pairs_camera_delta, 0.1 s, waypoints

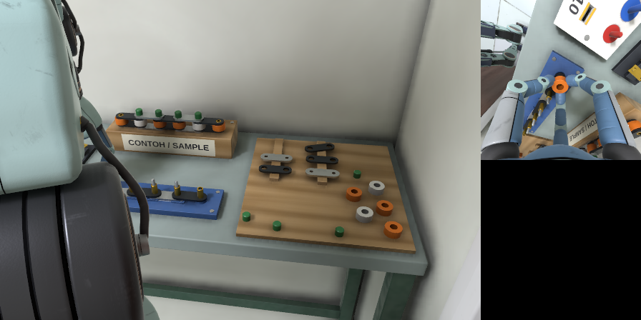R -278 25 724, 2 82 57, 15 -56 81, 20, tips 0 -19 146, 15 8 146, -16 9 146. Base. Camera 1326, -1 -82 -57

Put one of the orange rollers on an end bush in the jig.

position x=+0 y=+11 z=+7 grip=-14 thumb thumb_x=+0 thumb_y=+10 thumb_z=-4 index index_x=-10 index_y=-7 index_z=-5 middle middle_x=+10 middle_y=-7 middle_z=-5 | base forward=-1 left=+0 turn_left=+0.0
